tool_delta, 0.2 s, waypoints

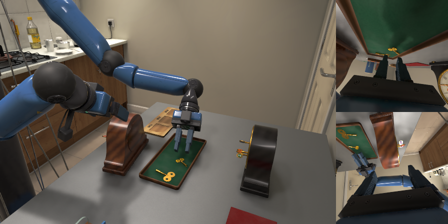R -161 295 600, 23 65 73, -95 0 30, 86. L 47 446 654, -19 63 -75, 97 0 -25, 25. Base. Camera 493, 0 44 90, 100 0 0

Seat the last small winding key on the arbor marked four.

R500500500 L504500503500500500514 B500500500
